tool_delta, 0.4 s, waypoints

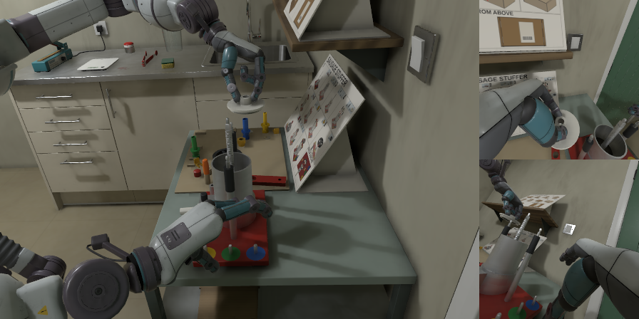R -34 445 481, 55 67 49, 64 -72 26, 119, tips 21 -14 152, 30 130 154, 6 130 154. L -1 300 827, -1 85 -53, -100 0 1, 10, tips 22 -36 153, 24 -77 155, 9 -56 78. Base. Camera 1419, -3 51 86, 100 6 0

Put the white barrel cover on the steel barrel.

R500500500t500500500i500500500m500500500 L655536530489498519490t503482495i503519494m500500500 B500500500
